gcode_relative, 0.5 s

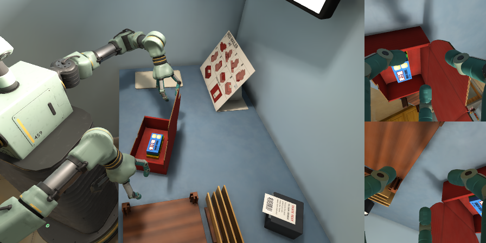R 516 -58 174, 29 17 -94, -55 83 -2, 68, tips 0 -49 147, 35 20 147, -33 19 147. L 447 378 186, 39 -26 -89, 75 65 14, 56, tips 0 36 146, 31 -18 146, -31 -18 146. Base. Camera 750 -346 870, -20 64 -74, 93 36 5

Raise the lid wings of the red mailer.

T1 G91 G1 X7.5 Y37.5 Z7.8 A0.1 B-5.3 C18.5 S38.8
T1 M100 (thumb) 0.0 10.6 -1.1
T1 M100 (index) -8.1 -4.7 -1.3
T1 M100 (middle) 6.3 -3.1 -1.2
T2 G91 G1 X1.4 Y1.3 Z0.3 A-0.4 B-0.2 C0.4 S56.0
